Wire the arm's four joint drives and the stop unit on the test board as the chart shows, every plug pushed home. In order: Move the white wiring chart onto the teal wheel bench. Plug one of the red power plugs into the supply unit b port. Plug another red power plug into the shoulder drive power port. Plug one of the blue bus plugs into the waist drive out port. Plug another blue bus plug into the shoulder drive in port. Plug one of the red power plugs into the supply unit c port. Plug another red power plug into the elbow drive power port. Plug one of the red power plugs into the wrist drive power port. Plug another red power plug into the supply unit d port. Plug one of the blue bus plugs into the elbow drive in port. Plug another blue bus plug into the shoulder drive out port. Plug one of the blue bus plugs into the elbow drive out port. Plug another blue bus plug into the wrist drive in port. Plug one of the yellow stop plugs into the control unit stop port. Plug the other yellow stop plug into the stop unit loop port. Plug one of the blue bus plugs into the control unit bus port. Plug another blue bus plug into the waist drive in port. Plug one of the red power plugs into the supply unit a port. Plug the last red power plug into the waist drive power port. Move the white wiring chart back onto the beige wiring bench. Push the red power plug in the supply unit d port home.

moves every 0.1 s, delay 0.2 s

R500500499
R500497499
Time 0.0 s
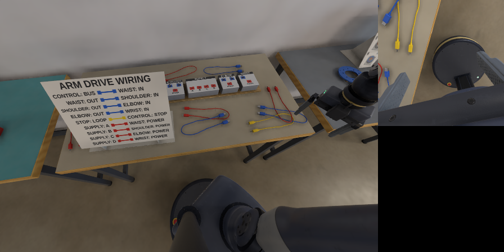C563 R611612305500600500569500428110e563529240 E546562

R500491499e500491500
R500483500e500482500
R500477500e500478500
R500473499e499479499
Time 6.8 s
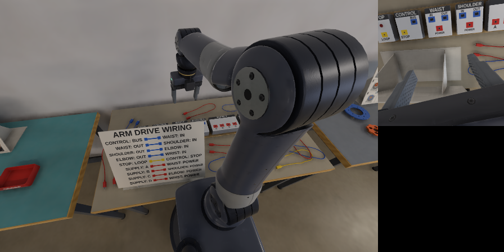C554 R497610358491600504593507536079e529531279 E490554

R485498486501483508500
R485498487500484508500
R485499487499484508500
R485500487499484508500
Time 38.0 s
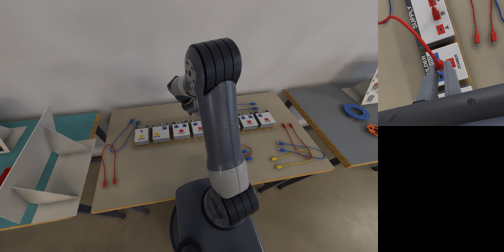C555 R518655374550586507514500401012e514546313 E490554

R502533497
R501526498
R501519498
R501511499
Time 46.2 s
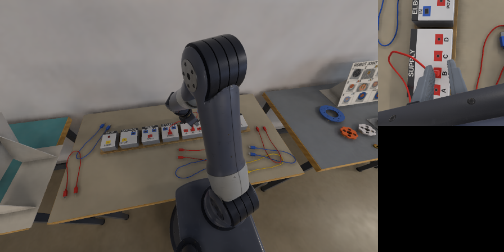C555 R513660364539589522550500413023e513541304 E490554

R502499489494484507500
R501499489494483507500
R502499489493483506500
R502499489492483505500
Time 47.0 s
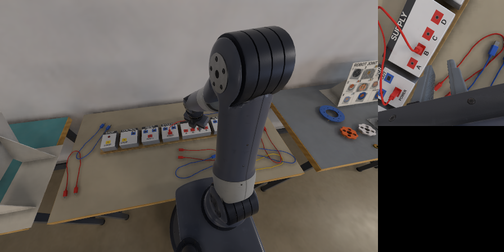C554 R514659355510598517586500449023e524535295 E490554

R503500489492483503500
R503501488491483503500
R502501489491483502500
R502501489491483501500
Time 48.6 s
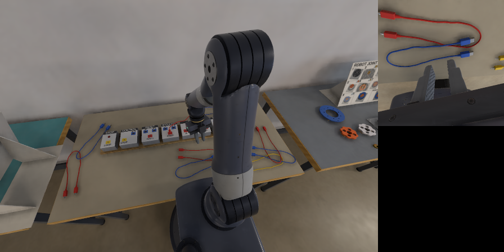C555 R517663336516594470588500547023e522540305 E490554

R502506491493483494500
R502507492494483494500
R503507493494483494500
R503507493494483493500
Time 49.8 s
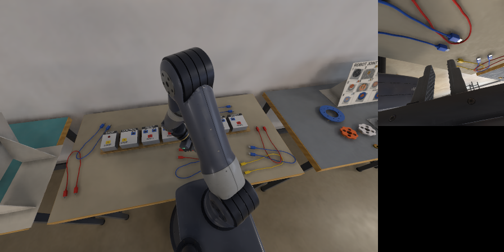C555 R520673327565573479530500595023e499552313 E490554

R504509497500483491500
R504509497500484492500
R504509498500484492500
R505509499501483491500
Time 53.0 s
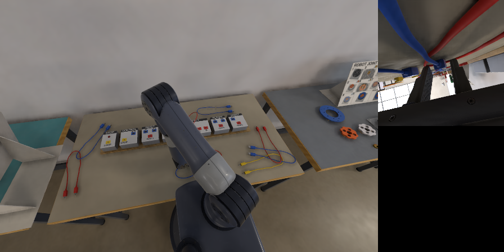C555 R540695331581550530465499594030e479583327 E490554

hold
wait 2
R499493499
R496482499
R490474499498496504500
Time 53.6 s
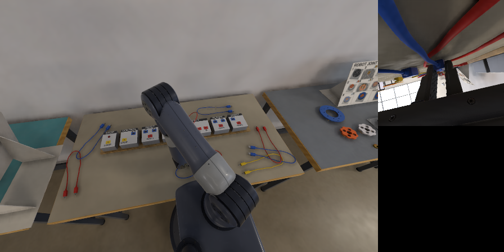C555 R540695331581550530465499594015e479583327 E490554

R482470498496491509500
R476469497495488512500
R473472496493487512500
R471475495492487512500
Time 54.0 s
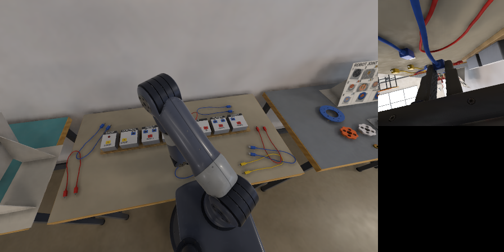C555 R535685330575556534459500591015e483568318 E490554

R468477495492487512500
R466480494492487512500
R466483494491488511500
R464484493490487511500
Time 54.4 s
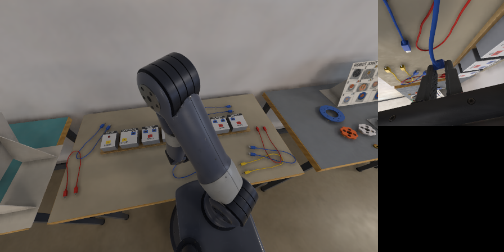C554 R521673328556573540441500581015e494546299 E490554

R463486493490487511500
R462487493489487510500
R462489494488487509500
R462490496488487509500
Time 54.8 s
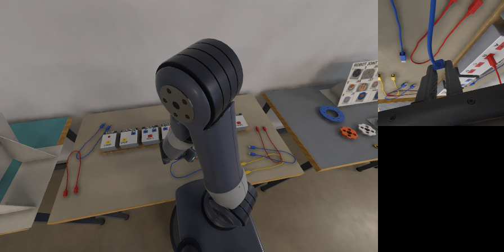C554 R505666326535586538427499568015e507536286 E490554

R461490498488487508500
R462491501487487508500
R462492504487486507500
R462492509487486506500
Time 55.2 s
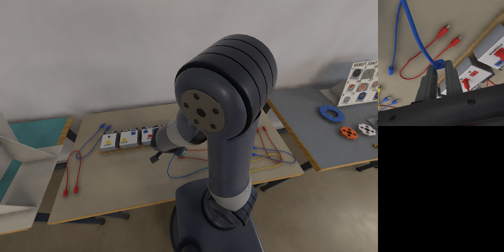C554 R488661324517595528415500553015e513533281 E490554

R465493514486487506500
R468493520486487505500
R471494525486487504500
R474495528486487504500
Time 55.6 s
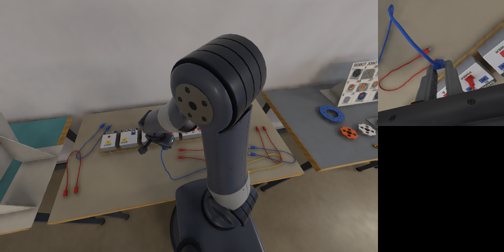C554 R472658328504599510406500534015e510535285 E490554

R478496532486487504500
R481498534486486503500
R484500535486486501500
R486503536486487500500
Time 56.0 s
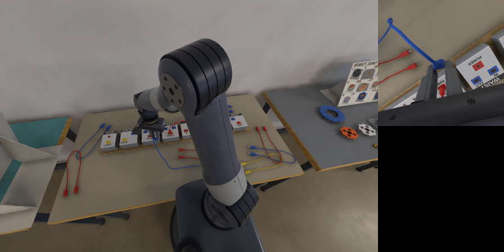C554 R460655340498599489401500515015e503542299 E490554

R488506536486488500500
R490512535487488500500
R491520534488488499500
R493526528491491499500
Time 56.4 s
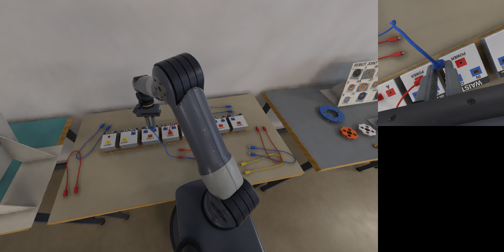C555 R453657356502594467400500495015e495557317 E490554

R496529519496496500500
R499526510
R500518504
R500511501
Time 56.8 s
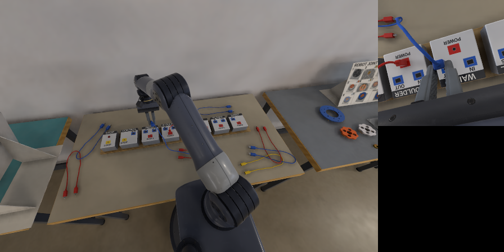C555 R450668368508589455402500482015e488579330 E490554

hold
R501500499
hold
hold
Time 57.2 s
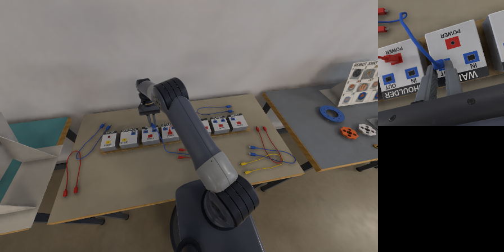C555 R450674369508589456402500482015e487583332 E490554

hold
hold
R501498499
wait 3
R500504499500497500500
R499509499500494500500
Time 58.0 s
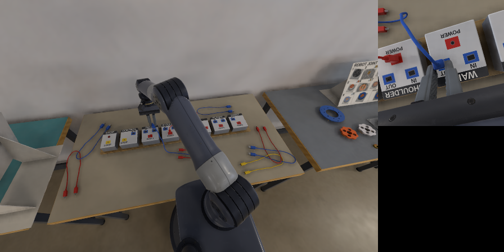C555 R450673369508589456402500482015e487582332 E490554

R500509499
R501505499
R501503500500500500500
R501503500
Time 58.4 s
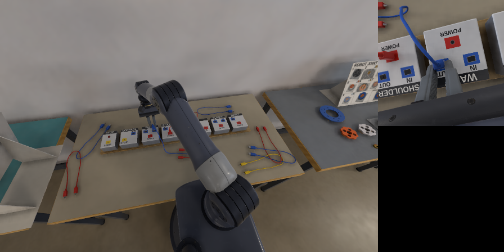C555 R449677369510589456403500477015e486585333 E490554

R501505499
R502505499
hold
R502502499
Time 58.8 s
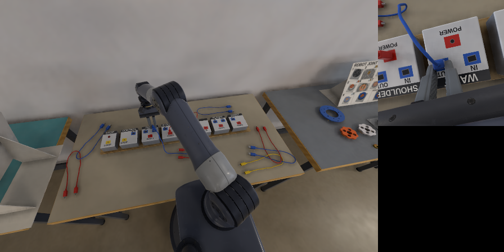C555 R449678369511589456403500477015e485587333 E490554

hold
hold
R501503499
R501505499
R502507499
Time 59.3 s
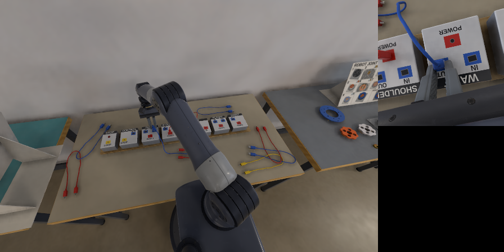C555 R449679369510589456403500477015e485587333 E490554

R502509499
R502510499
R502509499
hold
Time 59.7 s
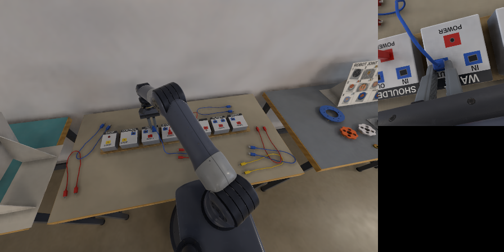C555 R449681369510589456403500477015e485588334 E490554

hold
R502506499
R502502499
R502500499
R502498499
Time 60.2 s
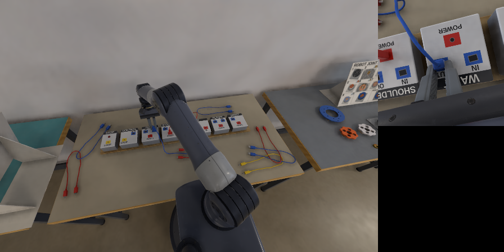C554 R449681369510589455403500477015e485589334 E490554

R502497499
hold
hold
R501497499500500499514
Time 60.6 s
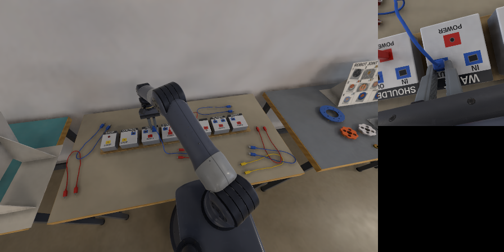C555 R449681369510589456403500477015e485588333 E490554

R501497499500500499511
hold
hold
R501494501
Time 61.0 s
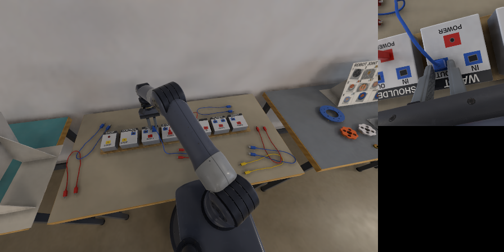C555 R449680369511589456403501477026e485587333 E490554

R500484505
R501473507501501501500
R503467505503504501500
R506470500505508501500
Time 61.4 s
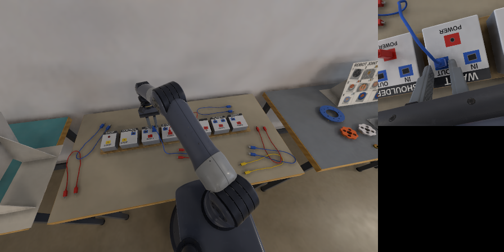C555 R449677370511589456403501477026e485587333 E490554

R508479496508512501500
R510489492510515501500
R510494490510516501500
R511496490510515500500
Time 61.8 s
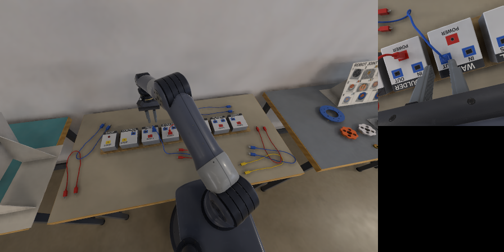C555 R451666371505593462401501488026e490574329 E490554

R511497490510515499500
R511497488510515499500
R510498488510515498500
R511498489510515497500
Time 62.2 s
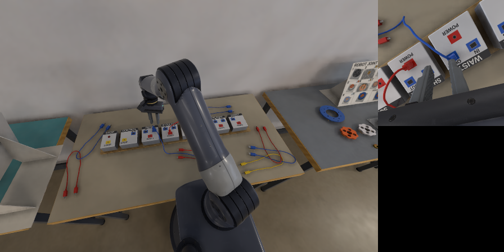C555 R455664367498597477401500512026e496561321 E490554

R511498489510515497500
R511498489510515496500
R511499489510515496500
R511499489509515495500
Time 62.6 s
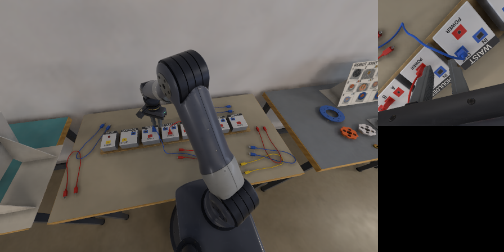C555 R459663362498600493406500535026e499552313 E490554

R512499488509516495500
R511499489508515494500
R511499489508515494500
R511500489508516493500
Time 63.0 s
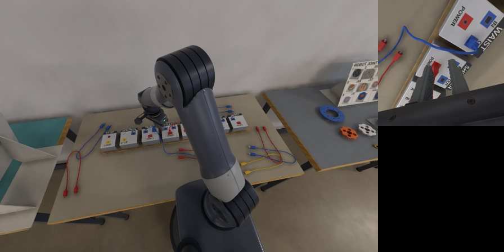C555 R464663357505600507417500556026e500547306 E490554

R511500489507516493500
R512500489507515492500
R512500488507515491500
R511500488506516491500
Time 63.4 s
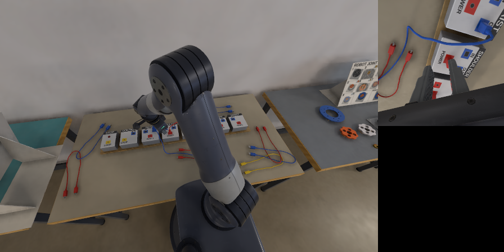C554 R468663353517597515433500574026e498545301 E490554

R511500489505516491500
R512500489505516491500
R512501489505515491500
R511501488504515490500
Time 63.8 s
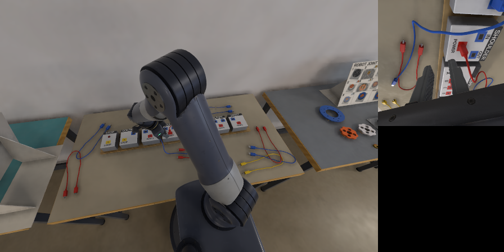C554 R472664348534592518452500588026e495546299 E490554

R511501488503516490500
R512502488502516490500
R511502489502515490500
R511503488502515490500
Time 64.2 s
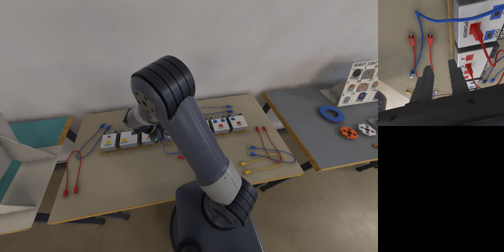C554 R477664343551585514474500596026e490549300 E490554

R511503489501515490500
R511503489500516490500
R511505489499516490500
R511506489499515490500
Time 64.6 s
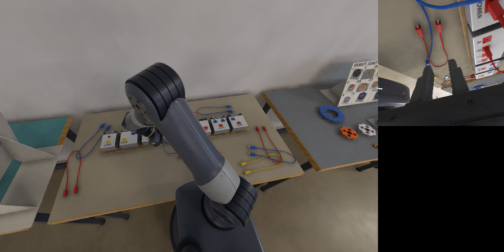C554 R481665338565576503496500600026e485555303 E490554

R511506490498515490500
R511506491498515490500
R511507491497516490500
R511507491497514491500
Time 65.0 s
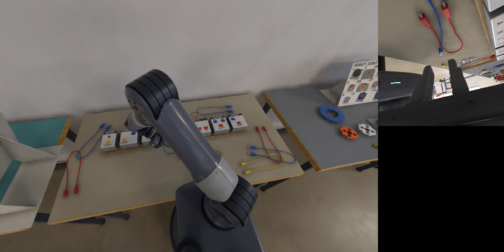C554 R486668333574565485520500598026e481562309 E490554

R512508492498511493500
R511507493499507496500
R512506494
R509504496
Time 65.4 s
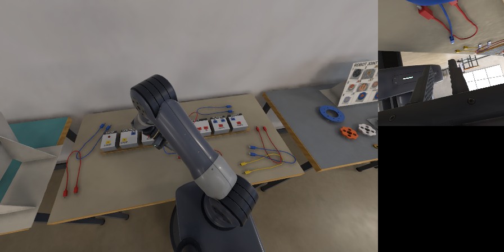C555 R490671330577554467540500592026e479570316 E490554

R505502497
hold
hold
hold
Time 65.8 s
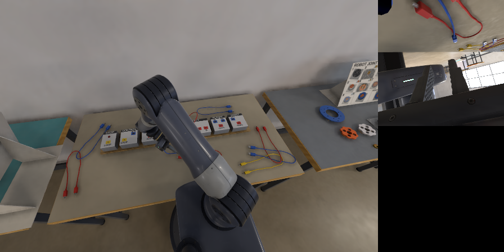C555 R493674328577553464542500591026e480570317 E490554

R501493500
R501486500
R501479500
R501474500
R501476499
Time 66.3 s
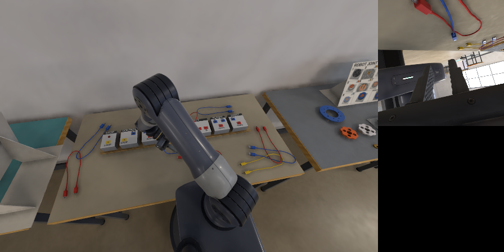C555 R493671328577553465542500591026e481568316 E490554

R501483499
R501491499
hold
hold
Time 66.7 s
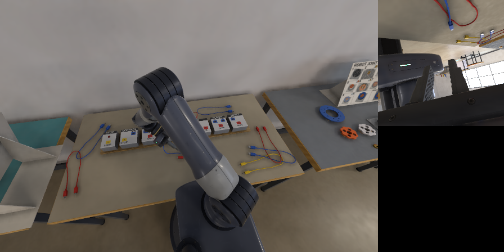C554 R493661328577553465542500591026e484562313 E490554

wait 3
R501500500
hold
R502500500
hold
hold
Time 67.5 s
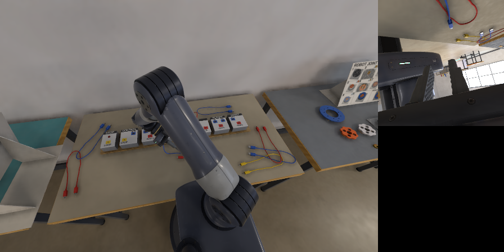C555 R493661328577553465542500591026e484562313 E490554

B499501500
B495508500
B487521500
B480531500
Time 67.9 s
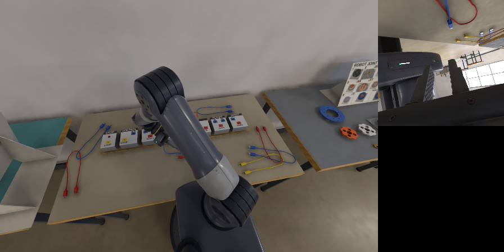C555 R493661328577553464542500591026e484562313 E490554

B478532500
B482526500
B491513500
hold
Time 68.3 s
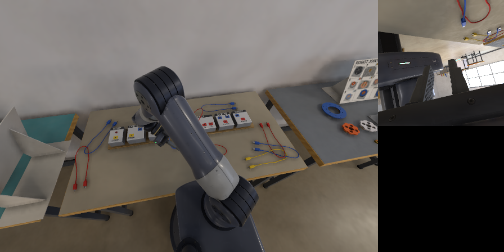C554 R494661328577553465542500591026e485562313 E490554

R503500502
hold
hold
hold
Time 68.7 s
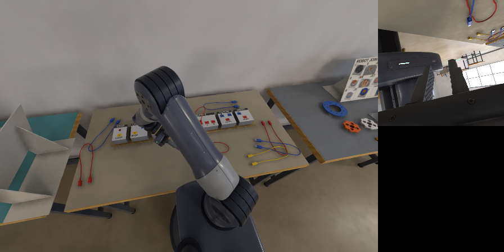C555 R494661328577553464542500591026e484562313 E490554

hold
R505499499500504500500
R509498499500509500500
R513497499500514500500
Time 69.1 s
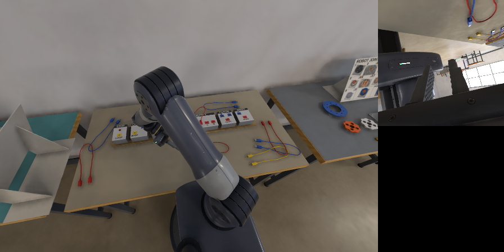C555 R493661328577553465542500591026e484562313 E490554

R517497498500517500500
R518497498499519500500
R518497498499520499500
R518497499500519499500
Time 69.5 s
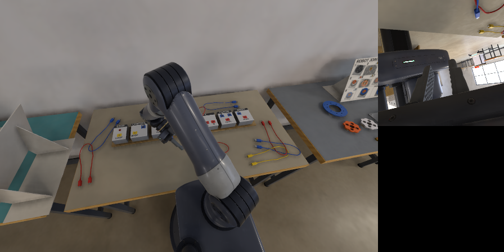C555 R498660328569553450559500581026e490561318 E490554

R518498499500519500500
R519498498500519500500
R519498498500519500500
R518499498499519500500
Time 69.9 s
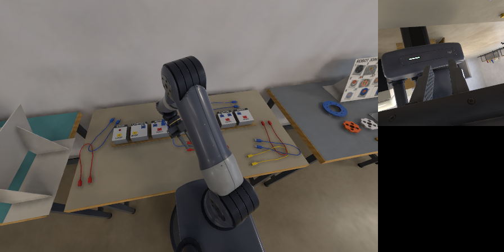C555 R506659327552552432580500560026e500560324 E490554

R518499498499519500500
R518499498500519500500
R518499499500519500500
R518499499499519500500
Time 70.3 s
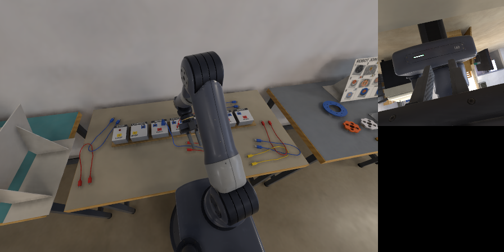C555 R514659326530551419594500535026e512559328 E490554

R518500498499519500500
R518500498500519500500
R517500499500519500500
R517501499499519500500
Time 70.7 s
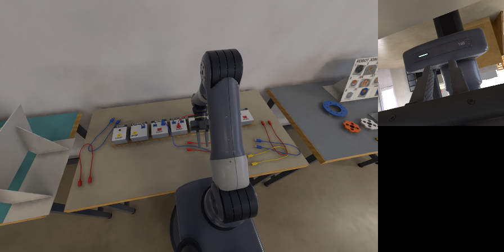C555 R521659326505550414600500506026e524559331 E490554

R518501499499519500500
R518501499500519500500
R517501499500519500500
R517502498499519500500
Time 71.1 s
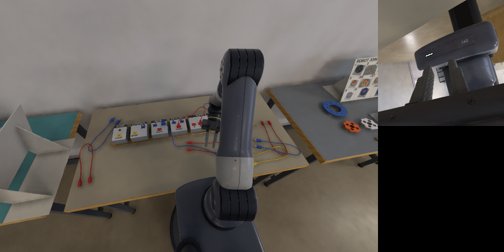C555 R529659326480549415597500477026e537558331 E490554

R517503499499519500500
R517503499500519500500
R517503499500518500500
R517504499500519500500
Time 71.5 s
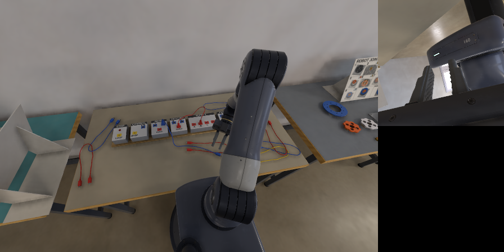C555 R536660326456549425586500449026e551559329 E490554

R516505499500519501500
R516506499500519501500
R516507500500519500500
R516507499500519500500
